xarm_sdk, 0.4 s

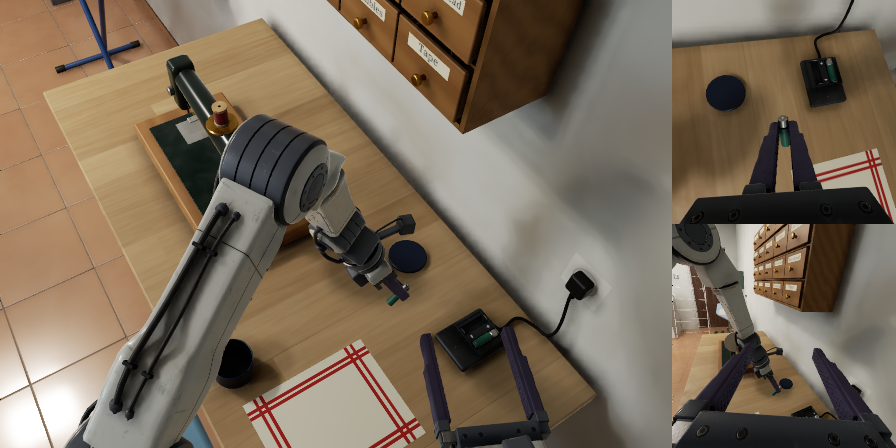R 647 111 418, 44 89 -7, 90 -44 1, 80. L 761 338 96, 44 -19 -88, -12 -98 16, 13. Camera 355 -49 1031, 33 49 -81, 85 -53 3
right.set_servo_cartesian([646.7, 110.7, 417.9, 172.6, -85.9, 71.1])
right.set_gripper_position(850)
left.set_servo_cartesian([760.9, 337.8, 95.6, 170.0, -27.2, -2.4])
left.set_gripper_position(136)

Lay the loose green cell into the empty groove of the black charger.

right.set_servo_cartesian([646.6, 110.8, 417.9, 172.6, -86.0, 71.2])
left.set_servo_cartesian([830.9, 261.6, 98.6, 172.3, -18.9, -3.2])
left.set_gripper_position(2)
